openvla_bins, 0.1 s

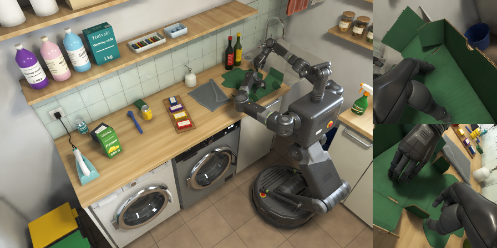R 591 -441 2185, 10 60 79, -83 49 -27, 16, tips 15 25 124, 15 69 125, 6 43 74, -10 40 66, -21 39 60. L 571 -261 2129, 5 64 77, -83 46 -33, 96, tips 15 12 123, 21 -106 124, 4 -105 125, -12 -107 121, -28 -104 102. Base. Camera 1401, -8 -69 -72

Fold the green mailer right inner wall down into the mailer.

128 132 132 128 128 128 26 128 128 128 128 127 128 128 128 128 128 128 128 128 128 128 128 128 128 128 128 128 255 128 128 128 128 128 128 128 127 128 128 128 128 128 128 128 128 128 128
